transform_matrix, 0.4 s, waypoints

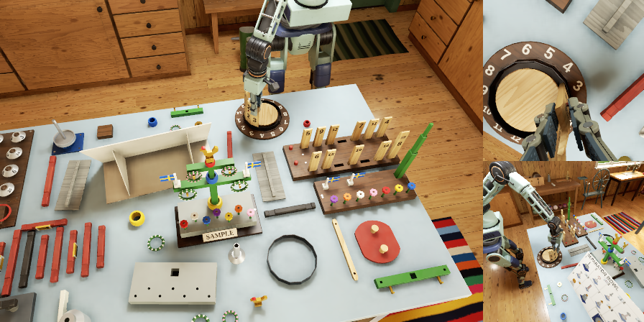R 459 -336 104, -1 0 -100, 77 -64 -1, 18. Base. Camera 1403 -585 1108, -57 12 -81, 20 98 0
matrix: 0.639 0.769 -0.007 0.459 0.769 -0.639 0.003 -0.336 -0.002 -0.007 -1.000 0.104; gripper: 0.018
base: 0.000 0.000 0.000

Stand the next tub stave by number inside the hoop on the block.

matrix: 0.632 0.775 -0.006 0.460 0.775 -0.632 0.003 -0.331 -0.002 -0.007 -1.000 0.145; gripper: 0.026
